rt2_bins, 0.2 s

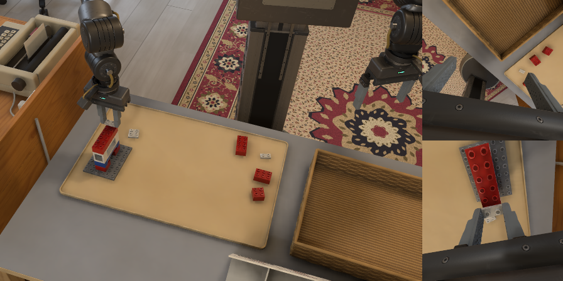R 466 -516 133, 0 0 -100, -27 -96 0, 31. L 528 161 333, 0 0 -100, 31 -95 0, 110. Camera 1373 -275 1087, -67 3 -74, -3 100 7

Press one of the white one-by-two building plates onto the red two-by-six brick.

0 128 128 128 128 128 128 213 128 128 128 128 128 128 0
